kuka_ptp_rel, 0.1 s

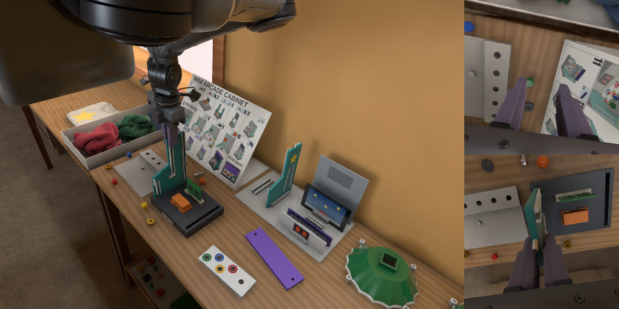R joints 82 -12 -117 96 -65 -10 17, 274 94 223, -1 -1 -100, 1 -100 1, 12. L joints 51 55 -84 92 -62 -22 30, 403 333 142, 0 -1 -100, 100 0 0, 38. Torso joints 709. Base. Camera -122 -534 728, 58 55 -60, 71 -70 6

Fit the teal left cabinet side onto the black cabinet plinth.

R: PTP_REL {A1 -0.17, A2 -0.04, A3 -0.19, A4 -0.34, A5 0.19, A6 -0.05, A7 -0.27}
R: GRIP(0.0)
